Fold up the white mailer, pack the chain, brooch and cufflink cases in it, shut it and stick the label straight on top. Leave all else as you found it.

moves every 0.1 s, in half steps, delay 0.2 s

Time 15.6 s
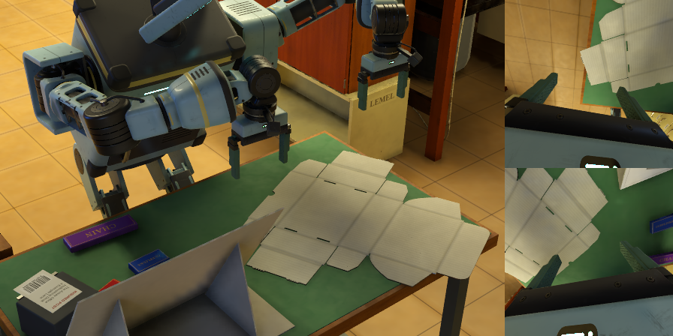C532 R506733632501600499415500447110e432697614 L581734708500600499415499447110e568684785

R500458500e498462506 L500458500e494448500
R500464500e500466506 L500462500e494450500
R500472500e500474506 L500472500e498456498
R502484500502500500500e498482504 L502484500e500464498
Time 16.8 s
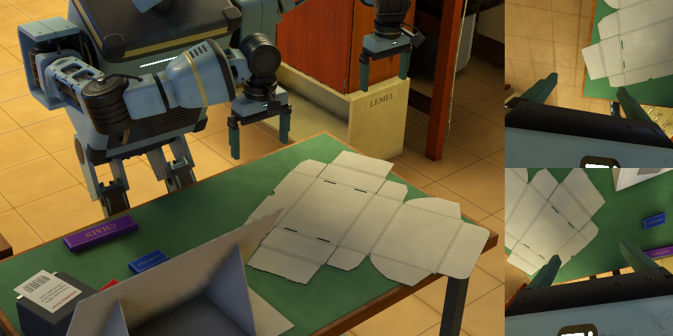C532 R506721632501600500415501447108e432686616 L581721708500600499415499447110e566666784

R500510492498496498500 L564534484471516477500
R500508492 L545526473477518477500e508580512
R498508492500498498500 L535522467481520477500e498526512
R498508492 L533522469481520477500e490486516
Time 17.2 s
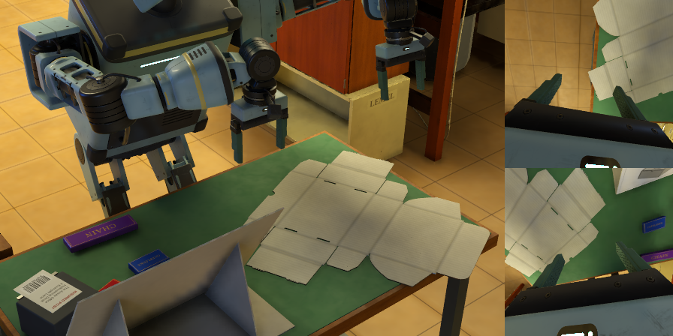C532 R506723630501600499417501445096e431685615 L595728706514597479411503455096e569685791

R498508494500498500492 L535524473481518479493e490476512
R498512492498496500500 L534520443475532467500
R498520486498494498491 L527516399467550451494
R496524482498494498500 L506500368466562439500
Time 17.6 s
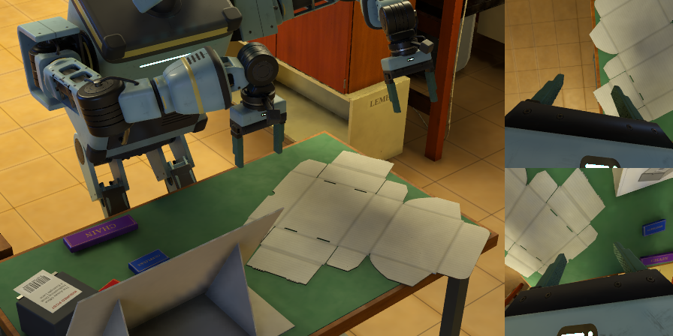C532 R505725629502600499418501443088e430686614 L603733699525589462406513468089e568687794

R497524480498494498492 L484478360468566435494
R496522482498492498500 L466458365470564433500e516606444
R496522482498492498491 L451446377472560431495e510586440
R496524482498494498500 L437438390474558429500
